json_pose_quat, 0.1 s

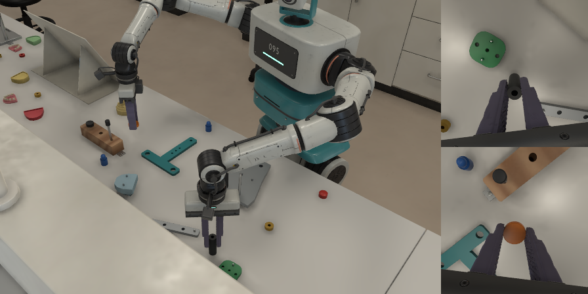R 531 -250 91, 0 0 -100, -51 -86 0, 34. L 567 304 57, -1 0 -100, 86 -50 -1, 20. Base. Camera 969 930 966, -44 -65 -62, -83 55 1
{"right": {"position": [0.531, -0.250, 0.091], "rotation": [0.001, 0.965, -0.262, -0.001], "gripper": 0.034}, "left": {"position": [0.567, 0.304, 0.057], "rotation": [0.002, -0.867, -0.498, 0.002], "gripper": 0.020}, "base": [0.000, 0.000, 0.000]}

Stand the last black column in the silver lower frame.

{"right": {"position": [0.530, -0.250, 0.092], "gripper": 0.000}, "left": {"position": [0.549, 0.291, 0.090], "rotation": [0.002, -0.886, -0.463, 0.002], "gripper": 0.001}}
